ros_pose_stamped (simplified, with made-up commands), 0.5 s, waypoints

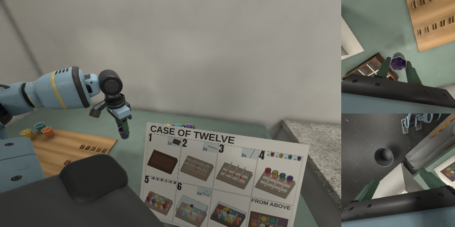R 330 -303 190, 0 1 -100, 0 100 1, 110. L 354 503 135, 2 0 -100, 7 100 0, 40. Base. Head 42 35. Camera 157 59 525, 61 55 -57, 67 -74 0
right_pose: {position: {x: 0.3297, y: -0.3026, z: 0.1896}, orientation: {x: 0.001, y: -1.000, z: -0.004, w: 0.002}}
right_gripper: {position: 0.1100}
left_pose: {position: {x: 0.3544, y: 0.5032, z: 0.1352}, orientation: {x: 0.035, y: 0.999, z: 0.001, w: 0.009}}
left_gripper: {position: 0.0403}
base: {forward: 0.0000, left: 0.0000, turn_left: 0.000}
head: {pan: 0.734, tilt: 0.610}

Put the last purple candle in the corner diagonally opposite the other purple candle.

right_pose: {position: {x: 0.3298, y: -0.3028, z: 0.1894}, orientation: {x: 0.001, y: -1.000, z: -0.004, w: 0.002}}
left_pose: {position: {x: 0.4346, y: 0.4112, z: 0.1291}, orientation: {x: 0.036, y: 0.999, z: 0.002, w: 0.012}}
left_gripper: {position: 0.0325}
base: {forward: -0.0002, left: -0.0001, turn_left: 0.000}
